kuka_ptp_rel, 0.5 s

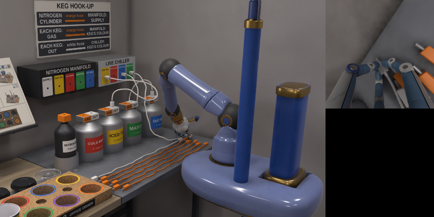R joints -2 58 -38 102 -48 12 -65, 497 -380 20, 8 -69 -72, -9 71 -70, 9, tips 0 -9 143, 14 5 145, -13 5 145. Torso joints 581. Base. Camera -568 1346 702, 56 -79 -26, -81 -58 2

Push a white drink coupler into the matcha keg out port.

PTP_REL {A1 1.47, A2 -6.48, A3 2.00, A4 1.21, A5 -0.59, A6 3.77, A7 -4.04}
GRIP(0.0)
SET_index({index_x -1.4, index_y 1.4, index_z -0.7})
SET_middle({middle_x 1.2, middle_y 1.2, middle_z 0.0})
